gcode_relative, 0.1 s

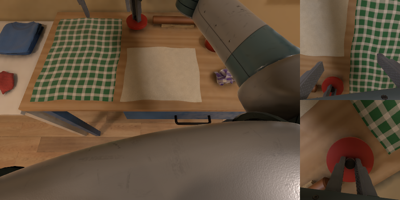R 811 -98 890, 0 -1 -100, 84 54 0, 22. L 609 24 1082, 0 0 -100, 0 100 0, 128. Base. Head -13 66. Camera 116 -13 1392, 39 -9 -92, -22 -98 0

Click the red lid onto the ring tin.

T1 G91 G1 X-4.1 Y-6.8 Z13.0 A0.0 B0.0 C0.0 S13.0
